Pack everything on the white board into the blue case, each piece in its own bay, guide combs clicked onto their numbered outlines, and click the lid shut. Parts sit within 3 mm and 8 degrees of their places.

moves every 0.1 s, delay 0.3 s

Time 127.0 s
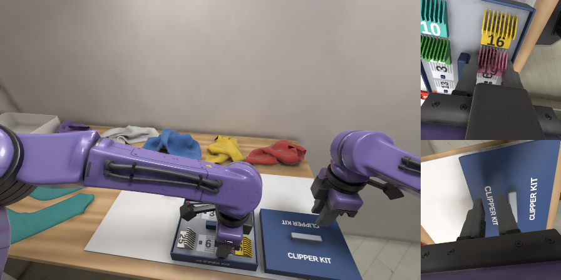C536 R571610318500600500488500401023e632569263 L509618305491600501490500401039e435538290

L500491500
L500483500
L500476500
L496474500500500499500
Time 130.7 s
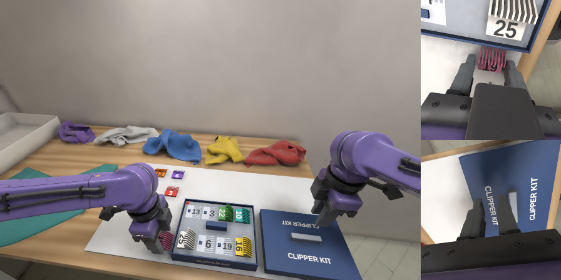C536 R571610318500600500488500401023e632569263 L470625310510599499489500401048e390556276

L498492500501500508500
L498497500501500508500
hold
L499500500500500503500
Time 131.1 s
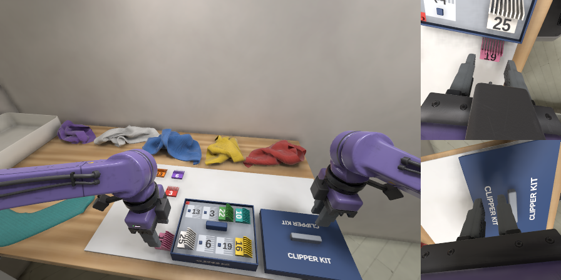C536 R571610318500600500488500401023e633569263 L470616311506600500489500401048e391551274

hold
hold
hold
L501509500500500500503
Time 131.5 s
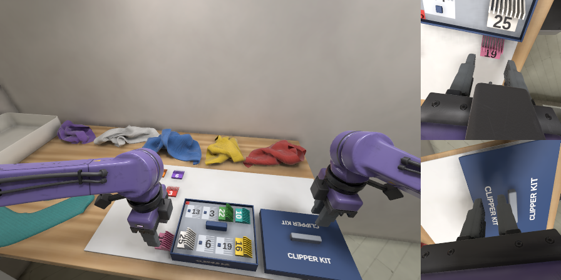C536 R571610318500600500488500401023e632569263 L469616310500600500489500401048e394548275

L502519499e501510507
L502527499500501500500
L501528500
L500523500
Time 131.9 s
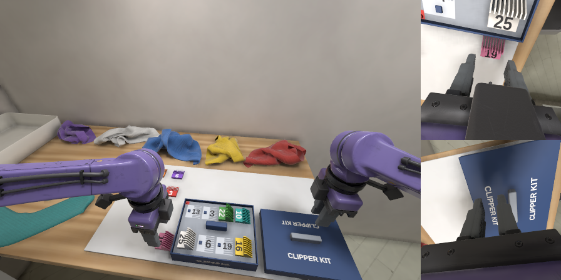C536 R571610318500600500488500401023e632569263 L469617311500600500489500401051e394548276

L500517500
hold
L500504500
hold
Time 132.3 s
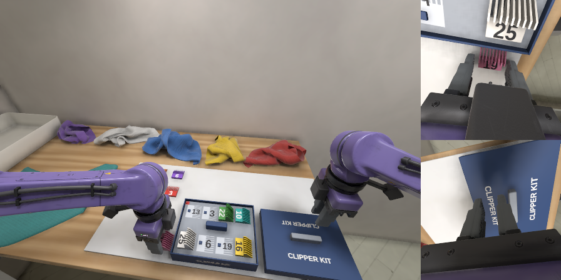C536 R571610318500600500488500401023e632569263 L470626310500600500489500401051e394552278

hold
hold
L500500500500500500484
hold
hold
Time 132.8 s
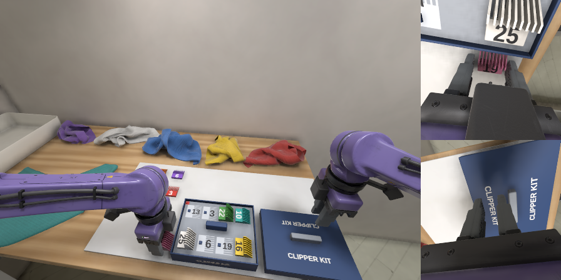C536 R571610318500600500488500401023e632569263 L470628311500600500489500401051e394553279

hold
L500497499500500500495
L500492499
L500483500
L500473500e500490494
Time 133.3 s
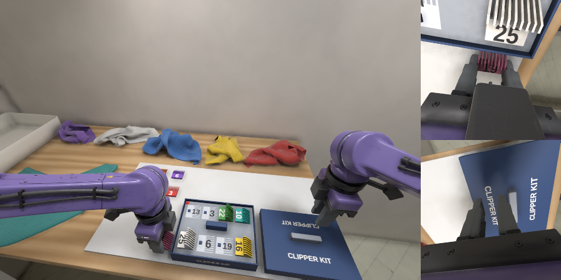C536 R571610318500600500488500401023e632569263 L470628311500600500489500401040e394553279

L500465500e500487492
L500461500e500486491
L503463500
L507468499
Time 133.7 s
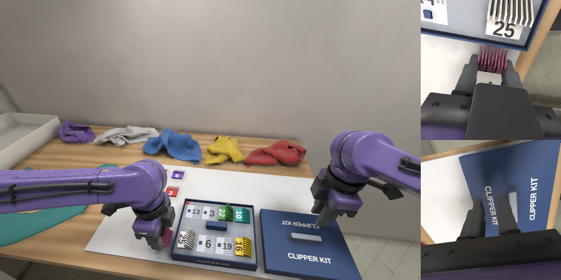C536 R571610318500600500488500401023e632569263 L470623310500600500489500401040e394551278

L519477497
L536488494
L554495492500499500500e544484523
L569499490e557485528
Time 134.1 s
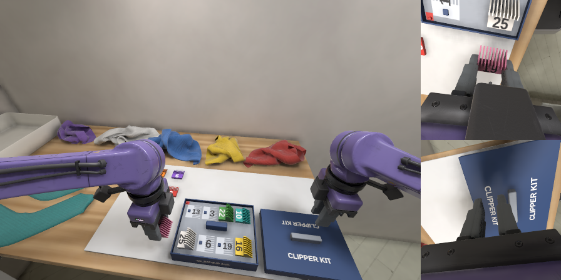C536 R571610318500600500488500401023e633569263 L471611310500600500489500401040e395546275

L574500489e563488526
L571501489e562491521
L558505490e551496516
L539512493
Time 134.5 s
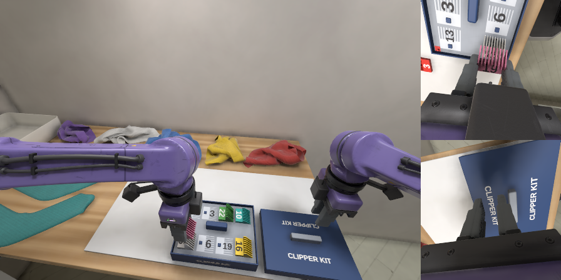C536 R571610318500600500488500401023e633569263 L486607308499600500489500401040e408540281

L521517496
L509519499
L503515500
hold
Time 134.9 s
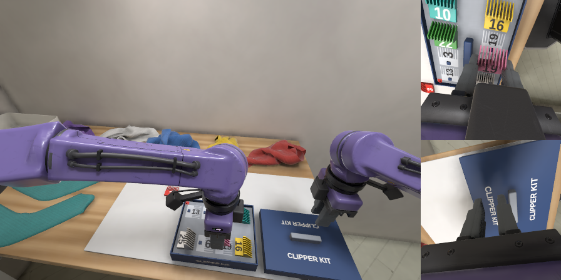C536 R571610318500600500488500401023e632569263 L507610305499600500489500401040e426537288

hold
hold
hold
L500506500500500500490
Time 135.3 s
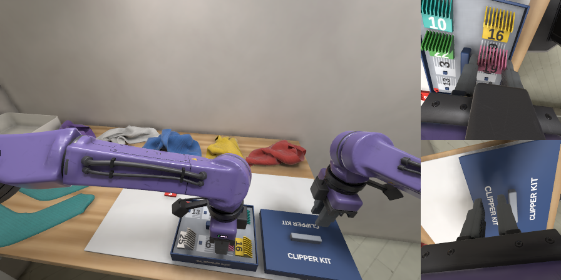C536 R571610318500600500488500401023e632569263 L509614305500600500489500401040e429539289

L500511500
L500514500
L500513500
L500512500
L500512500
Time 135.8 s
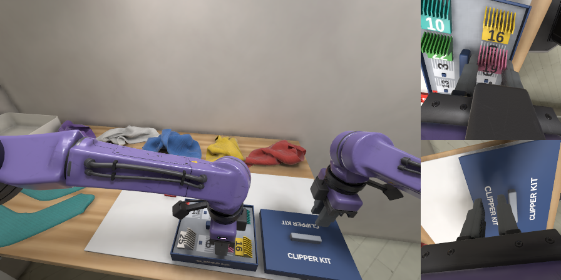C536 R571610318500600500488500401023e632569263 L509616305500600500489500401040e429540290

L500512500e500508504
L500513500
L500514500
L500512500
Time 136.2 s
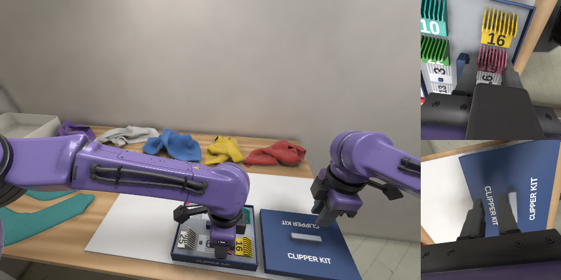C536 R571610318500600500488500401023e633569263 L509620305500600500489500401039e430541291

L500507500
L500501500
L500500500
hold
hold
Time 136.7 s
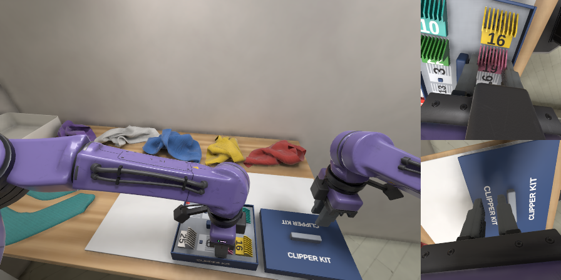C536 R571610318500600500488500401023e633569263 L509620306500600500489500401039e430542292

hold
hold
L500500500500499500510
L500500500500499500504
L500497500
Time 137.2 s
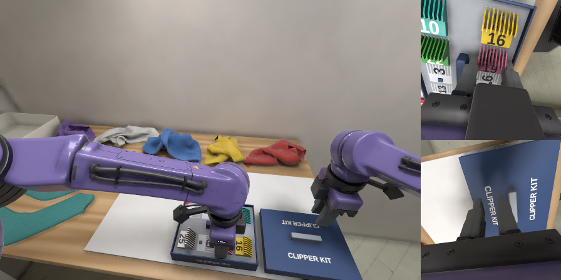C536 R571610318500600500488500401023e632569263 L509619305500600500489500401039e429541291

L500493499
L500485500
L500477500
L498472502500498500500e495491494
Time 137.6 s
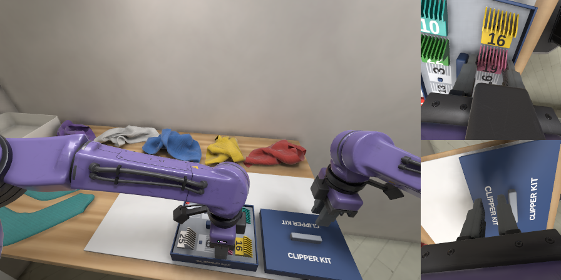C536 R571610318500600500488500401023e632569263 L509619305500600500490500400043e429541291

L494471506499494500500
L484477518499483500500
L471487533500468500500
L458495548500454500500e480492488
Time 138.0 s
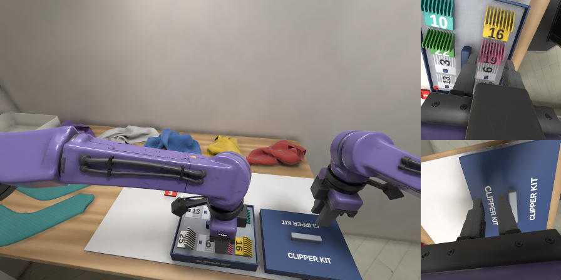C536 R571610318500600500488500401023e632569263 L509613305500600500491500400043e429538289

L449500558500443500500e480494489
L444505563500438500500e483498492
L443513565500436501500e489501496
L444520563500438501500e495504501
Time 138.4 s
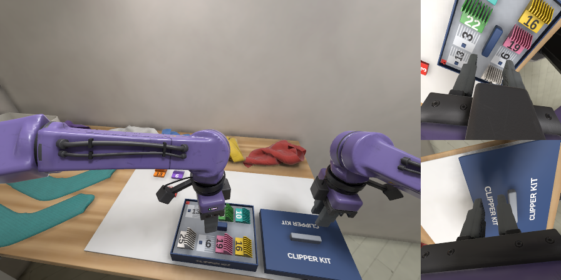C536 R571610318500600500488500401023e632569263 L498607317500600500530500405043e424535285

L446525560500441501500e499508506
L455525550501451501500e501510508
L468519535501465501500
L483512520501480501500
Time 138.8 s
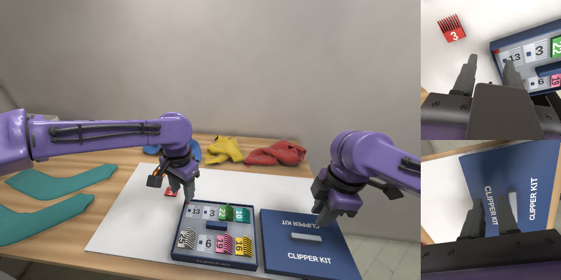C536 R571610318500600500488500401023e632569263 L479612338500600499586499449043e419535284

L493505508
hold
hold
hold
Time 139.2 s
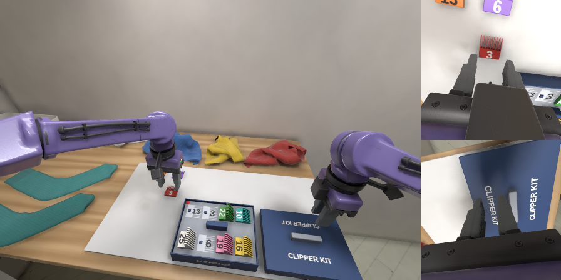C536 R571610318500600500488500401023e633569263 L469618349500600499599500487043e420538286

L500508500500500500508
L499516500
L499522500
L499522500
L500519500
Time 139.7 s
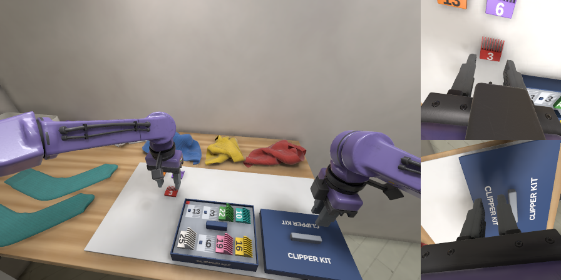C536 R571610318500600500488500401023e632569263 L469618350500600500599500488046e420538286

L500515500
L500509500
hold
hold
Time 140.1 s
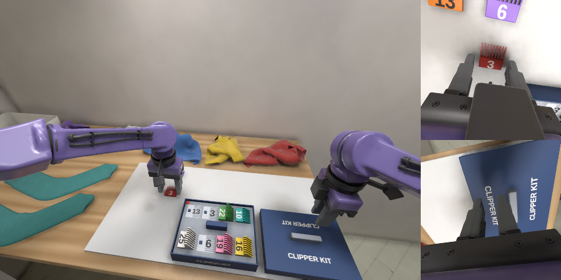C536 R571610318500600500488500401023e632569263 L468625350500600499599500488051e420541288

hold
L500500499500500500484
hold
hold
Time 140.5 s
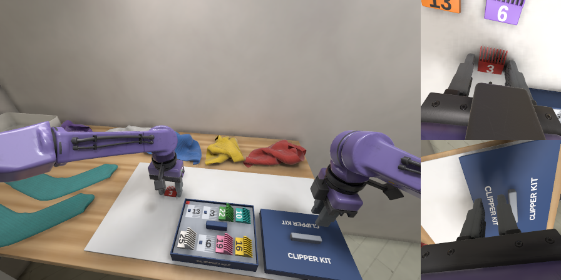C536 R571610318500600500488500401023e632569263 L468628350500600500599500488051e420541289

L500500500
L500499500500499500495
L500493500
L500485500
L500473500e496492493
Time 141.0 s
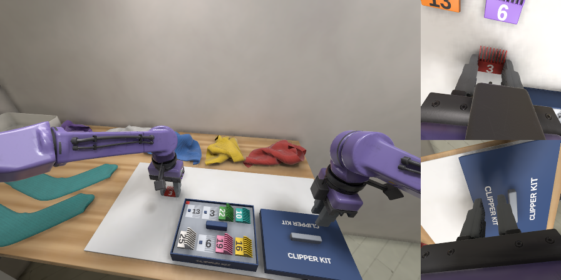C536 R571610318500600500488500401023e632569263 L468628350500600500599500488040e420541289

L500463500500501499500
L503458498500505500500
L507460495500511500500
L518471487500525500500
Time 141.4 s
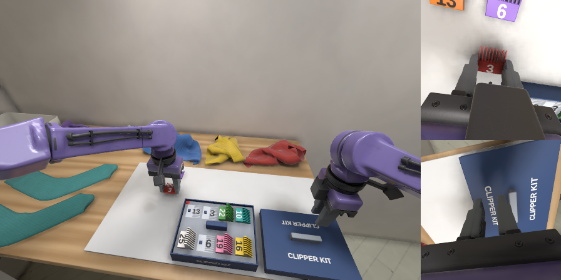C536 R571610318500600500488500401023e632569263 L468622350500600500599500489040e420540287

L528483479500539500500e499500500
L536494472500552500500e499506504
L541498469500560500500e501510508
L543500468500563500500e505511510
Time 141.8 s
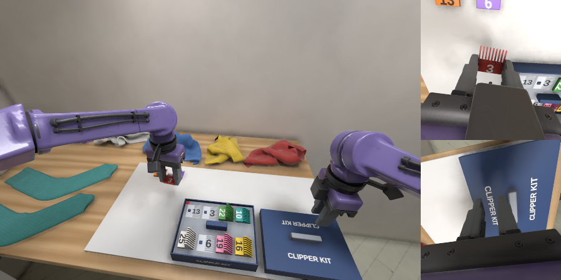C536 R571610318500600500488500401023e632569263 L472610347500600500596500471040e420536284

L544500467500564500500e508512511
L542500468500561500500e510513512
L539501471500556499500e511513512
L529507478499542499500e509513511
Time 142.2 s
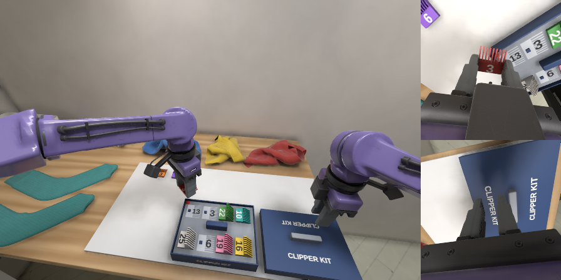C536 R571610318500600500488500401023e632569263 L486609337500600500555500417040e420538286

L518514486500527500500e506513510
L508516493500513500500e503511507
L503513497
L501508499
